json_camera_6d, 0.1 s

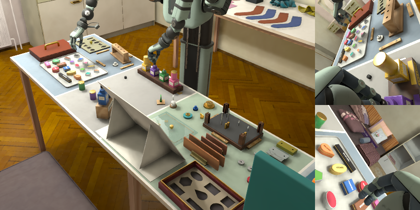R -473 -342 1995, -7 86 50, -63 35 -69, 24, tips 12 21 105, 20 57 106, 5 58 106, -8 34 55. L -17 -244 1853, -1 82 57, 98 12 -15, 0, tips 12 -36 105, 20 -41 105, 5 -43 105, -9 -34 55. Base. Camera 942, 0 -83 -56
{"right": {"position": [-0.473, -0.342, 1.995], "rotation": [0.774, 0.366, -0.517, -0.629, 0.348, -0.695], "gripper": 0.024, "thumb": [0.012, 0.021, 0.105], "index": [0.020, 0.057, 0.106], "middle": [0.005, 0.058, 0.106], "ring": [-0.008, 0.034, 0.055]}, "left": {"position": [-0.017, -0.244, 1.853], "rotation": [0.197, -0.554, 0.809, 0.980, 0.122, -0.155], "gripper": 0.000, "thumb": [0.012, -0.036, 0.105], "index": [0.020, -0.041, 0.105], "middle": [0.005, -0.043, 0.105], "ring": [-0.009, -0.034, 0.055]}, "base": [0.000, 0.000, 0.000]}

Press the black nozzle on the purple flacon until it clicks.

{"right": {"position": [-0.473, -0.341, 1.995], "rotation": [0.774, 0.366, -0.518, -0.629, 0.349, -0.694], "gripper": 0.025, "thumb": [0.012, 0.021, 0.105], "index": [0.020, 0.057, 0.106], "middle": [0.005, 0.059, 0.106], "ring": [-0.008, 0.034, 0.055]}, "left": {"position": [-0.014, -0.232, 1.861], "rotation": [0.197, -0.554, 0.809, 0.980, 0.115, -0.160], "gripper": 0.000, "thumb": [0.014, -0.051, 0.100], "index": [0.018, -0.036, 0.103], "middle": [0.005, -0.040, 0.103], "ring": [-0.009, -0.034, 0.052]}, "base": [0.000, 0.000, 0.000]}
